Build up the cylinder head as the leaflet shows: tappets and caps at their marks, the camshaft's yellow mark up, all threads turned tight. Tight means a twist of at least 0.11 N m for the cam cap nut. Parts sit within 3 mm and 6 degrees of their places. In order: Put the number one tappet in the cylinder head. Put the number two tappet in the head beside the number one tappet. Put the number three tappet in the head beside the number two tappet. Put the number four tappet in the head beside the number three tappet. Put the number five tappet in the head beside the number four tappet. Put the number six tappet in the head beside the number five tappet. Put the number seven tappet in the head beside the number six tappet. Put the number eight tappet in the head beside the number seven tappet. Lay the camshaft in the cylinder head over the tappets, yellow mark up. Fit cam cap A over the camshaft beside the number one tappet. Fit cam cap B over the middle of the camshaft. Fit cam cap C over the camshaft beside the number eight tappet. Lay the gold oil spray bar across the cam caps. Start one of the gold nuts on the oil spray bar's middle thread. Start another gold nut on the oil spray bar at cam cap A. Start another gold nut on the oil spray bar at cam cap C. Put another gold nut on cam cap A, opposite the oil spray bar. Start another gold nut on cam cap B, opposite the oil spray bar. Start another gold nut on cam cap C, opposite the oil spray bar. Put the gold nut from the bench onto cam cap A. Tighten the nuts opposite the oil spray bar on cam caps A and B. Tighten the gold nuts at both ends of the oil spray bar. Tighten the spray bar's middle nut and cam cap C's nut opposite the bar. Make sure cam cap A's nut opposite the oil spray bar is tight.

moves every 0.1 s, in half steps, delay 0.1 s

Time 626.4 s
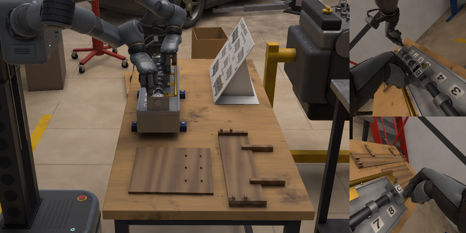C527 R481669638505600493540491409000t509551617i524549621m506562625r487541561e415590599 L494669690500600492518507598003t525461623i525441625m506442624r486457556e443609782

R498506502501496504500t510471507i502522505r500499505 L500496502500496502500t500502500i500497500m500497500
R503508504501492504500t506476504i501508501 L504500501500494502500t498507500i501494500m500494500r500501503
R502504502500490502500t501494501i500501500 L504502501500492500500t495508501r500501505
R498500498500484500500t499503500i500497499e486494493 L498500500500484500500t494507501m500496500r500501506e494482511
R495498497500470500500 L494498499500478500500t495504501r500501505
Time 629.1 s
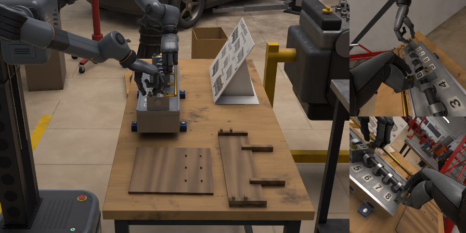C527 R480670638508600500598492516021t517528624i525565624m506565625r487540566e383594583 L495669690501600493492507599020t517471624i525435625m506435624r487460567e441606787

Re500496502 Le499560513
Le497562507
Le497558505
R498502500 Le498538500
hold
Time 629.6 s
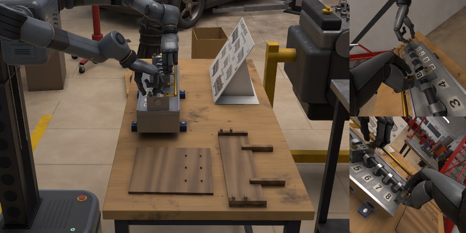C527 R480670638508600500598492516021t517528624i525565624m506565625r487540566e383594583 L495669690501600493492507599020t517472624i525435625m506435624r487460567e440621789

hold
hold
hold
R500496500 L500498500500472500500
L500496500500446500500
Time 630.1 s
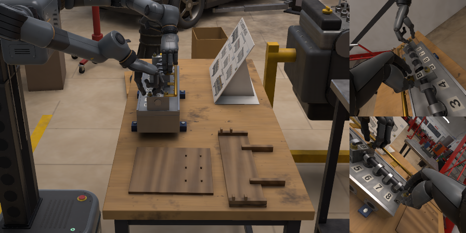C527 R480670638508600500598492516021t517528624i525565624m506565625r487540566e383594583 L495669690501600493484507598020t517472623i525435625m506435624r487460567e440620790

R498496500 L496494499500440498500
L496496499500442498500
L497500496498438500500
L500502498498432500500
R502502500 L500504498500424500500
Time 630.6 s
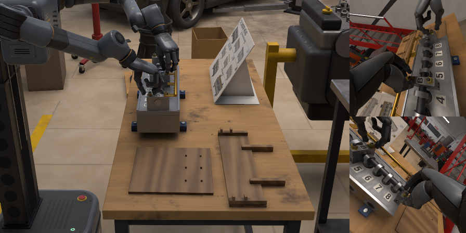C527 R480670638508600500598492516021t517528624i525565624m506565625r487540566e383594583 L495669690505600495432507573020t517472623i525435625m506435624r487460567e438619794

R500504500 L501502496500422500500
L501500496498448498500
hold
hold
hold
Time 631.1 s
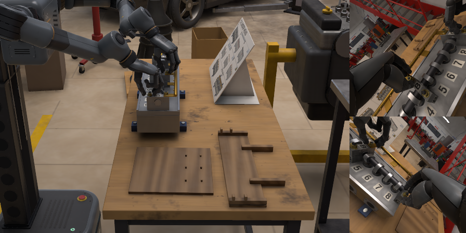C527 R480670638508600501598492516021t517528624i525565624m506565625r487540566e383594583 L495669690507600496410508542020t517472623i525435625m506435624r487460567e440622789

hold
hold
R500502498500502502500t500506500i500496500m500495500 L498502498502502502500t500495500i499506500m500504500
R502502498500506502500 L496504499502506502500
R502502500500508502500t500506500i500496500m500495500 L496504501500508500500i499506499m500504500
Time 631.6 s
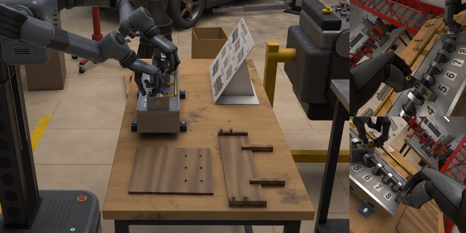C527 R480670638508600501599492514013t517532624i525563624m506561625r487540566e383594584 L494670689507600497411507544013t517468624i525439625m506438624r487460567e440622789

R500500500500508500500t500506500i500496500m500495500 L498502502500508500500t500496500i499507499m500504500
R500500500500508500500t500505500i500496500m500495500 L500500500500508500500t500496500m500504500
R500500502500510500500t500501500i500496501m500495500 L500498500500510500500t500496500i500499500m500505500
R500500502500520500500t501507498i500498500m500497499 L498500502500520500500t501494498i500503499m500502499
R500500502500532500500t502520493i499493497m500493496r500501498 L498500502500532500500t502483494i499508497m500507496r500500498
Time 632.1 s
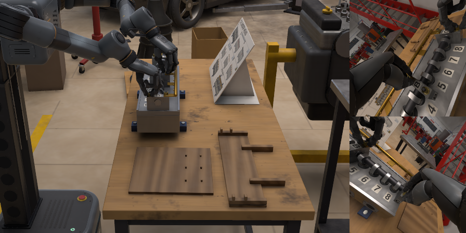C527 R480671638507600500600493502006t517535624i525559625m506557625r487540566e385594584 L494670690506600496416507554007t517465624i524442625m506441625r487460567e439622791

R498500502500542500500t504531487i499488494m500488493r500500497 L500500502500542502500t502478491i499512495m500510494r500500497
R500500502500550500500t505533484i499486493m500485491 L500500502500550502500t502480492i499511496
R500500502500552500500t506532484i499486494m500482490r500500497 L500500502500554500500t502478491i499511496m500512494r500500497
R500500500500552500500t508532485r500500497 L498498500500554500500t501481492r500500497
R502500500500554500500t510532485r500500497e556488525 L498498500500552500500t500483493m500511495
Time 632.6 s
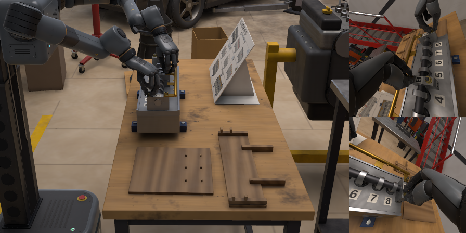C527 R480671639507600497591492459003t511538623i524555623m506559626r487540562e396593587 L494670690504600494449507586003t519461623i524443625m506441624r487460562e438618794

R502500498500554502500t512532485i499489496m500480489r500500497 L498498500500552500500t499482492i499513494m500511494r500500497
R500500498500554502500 L498498498500554502500t499479491i499515494m500512494
R498500498500554500500t515532485r500501498 L498498498500556502500t498476489i499517493m500512494r500499497
R500498502500552500500i499486494m500484491r500501498 L500498502500554500500t499475488m500513494
R505498503500552502500i498482492m500494497e551490539 L503498504500552500500t499474487i499507496m500514492r500499498
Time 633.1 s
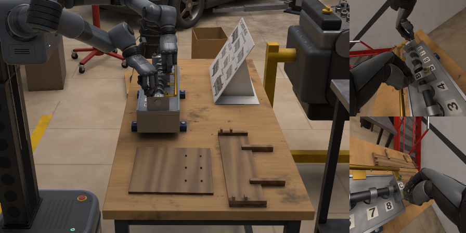C527 R480671638505600494560492420000t512540623i525560625m506547620r487541558e410591595 L494670690500600493496507600000t520460622i524453621m506442624r487459558e441620788

R507500503500554502500t513529486m500495497r500501499 L505500503500554500500t498476488i500502499m500516491r500499499
R506500501500554500500 L504508501500554502500t503477488i499508496m500515492r500499499
R506500499500554500500i498482493r500501499 L504510501500554502500t505477489r500499499
R505502497500554500500i498480492m500495497r500501499 L504510499502554500500
R500510492500554502500t501521489i499487495e534504534 L504510499504554499500i499510496
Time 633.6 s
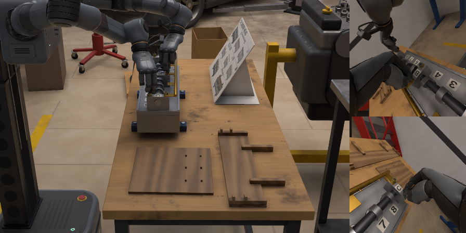C527 R481669640503600493514493401000t520549620i524556624m506544618r486542557e421590604 L494668691497600492544509589000t516457621i524449622m506442624r486457556e444623773

R498510490501550504500t501521489 L504510499504550499500
R496510491501532504500 L502510498502532502500
Rt501520490m500499500
Rt501515492i499489495m500500501 L500510498504502499500
R492510489500502502500r500500501
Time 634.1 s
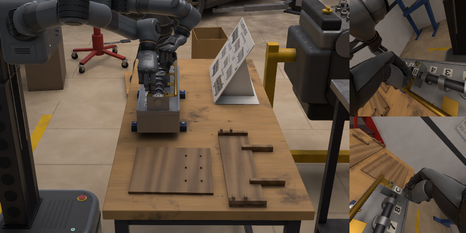C527 R482669640501600493491493401000t519549620i524556624m506544619r486543556e425591608 L495669691495600493564508576000t516457621i524448623m506443624r486457556e446622762

Rt501511495i499491497m500502502
R492510489t500507498i499493498m500504503r500499502
Rt500504499i500494498m500505503r500499502 Lt504478490m500514493
R494508489t499499500i500497498m500508503r500499503 Lt503486494i500506497m500509495r500501502
Rt498488502i500504500m500514504r500499505 L501508496t501502500i500495500m500499499r500501505
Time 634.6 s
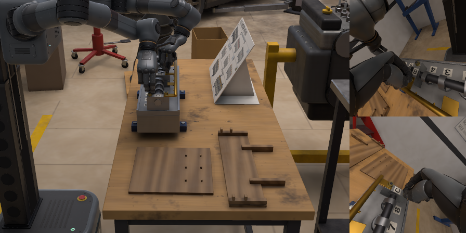C527 R482669640501600493490493401000t520547621i524556624m506547621r487542559e425590608 L495668691495600494565508576000t516457621i524448623m506443624r486458557e446622762

R494508491t497482502i501509501m500513503r500498507 Lt501513502i501489501m500493500r500502509
R496506493t497482502i501509501m500516504r500500506 L501506496t500516503i501488502m500492501r500501508
R499504494500496502500t498487501i501508501m500518505r500500504 L502504500502498500500t500517503m500493501
R504500497500494500500t500495500i500503500m500509502 L503504504502496500500t499514502r500500502
R503498504500492500500t500499500i500501500m500502500 L501502506500492500500e503494514
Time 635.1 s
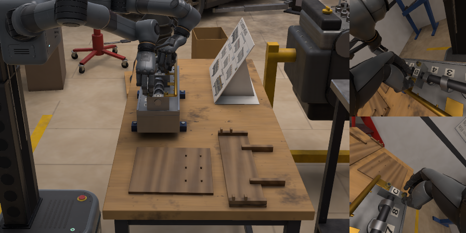C527 R481670638500600493491493401023t516527623i525566625m506567625r487541567e424591607 L495669689496600494564507576022t517474624i525436625m506435624r487459566e446622762

R501498506500490500500t500501500i500499500 L499500506500488500500t500499500
R499500504500482500500t500501500 L499498506500482500500t500496500
R498500500502470500500 L498500502500474500500
R498500498502440500500 L498500498500464500500
R497500496500410500500e437494443 L498500498500456500500
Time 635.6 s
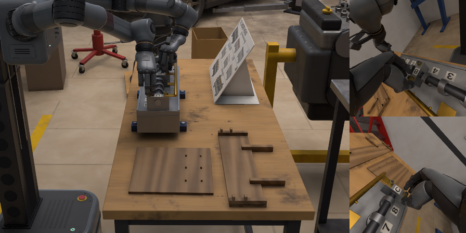C527 R482669639502600493520493402021t517528623i525565625m506565624r487541567e420590603 L495669691497600494546507588021t517472624i525435625m506435624r487460566e445622772

R493500497500394500500 L496500499500452500500
R494498499502390500500 L495498497500452500500
R494500499502390500500 L498500498500456500500
R495502497502392500500 L500500500500458500500e488486539
R497500496502396498500 L500500500500460500500
